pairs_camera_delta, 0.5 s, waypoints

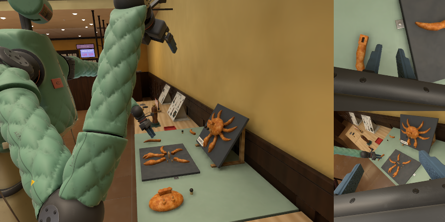R -28 -229 711, 29 22 93, 86 37 -35, 110. L -102 179 1519, 55 83 6, -26 25 -93, 29. Camera 1469, -6 -97 -24

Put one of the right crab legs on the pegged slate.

R: position x=+0 y=+0 z=+0 rotation rx=+0.1 ry=+0.0 rz=+0.0 | L: position x=-12 y=-17 z=+68 rotation rx=+0.5 ry=-0.4 rz=+1.2
